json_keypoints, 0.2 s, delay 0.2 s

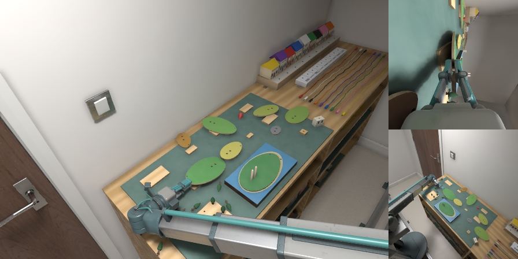R 725 107 881, 9 -97 -23, 2 -23 97, 6. Base. Camera 246 444 1696, 57 -47 -68, -69 -72 -7
{"arm": {"points": [714.2, 223.4, 907.8, 724.7, 109.9, 868.1, 725.2, 104.1, 893.0]}, "base": [0.0, 0.0, 0.000]}

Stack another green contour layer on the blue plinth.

{"arm": {"points": [714.3, 223.4, 935.6, 724.8, 109.3, 898.5, 725.2, 104.8, 917.9]}}
